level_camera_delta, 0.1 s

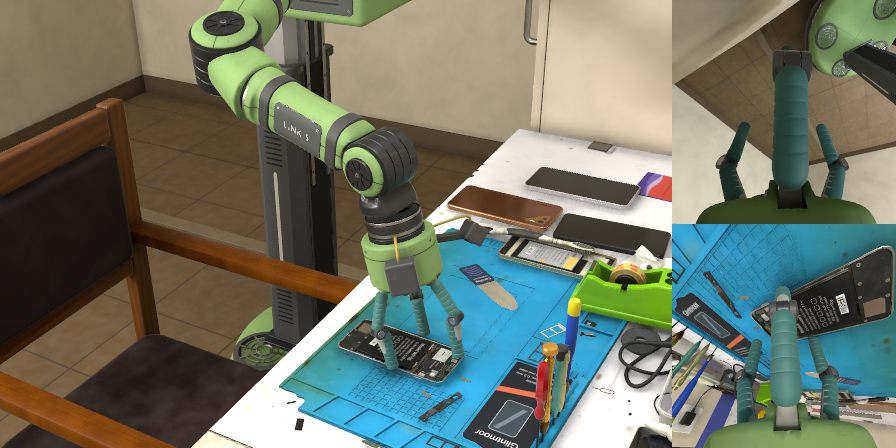R 80 632 848, 21 97 -14, -81 25 53, 74. L 391 450 1792, 0 100 0, -51 0 -86, 102. Camera 658, -2 48 88, 100 4 0

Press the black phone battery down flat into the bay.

R495493503
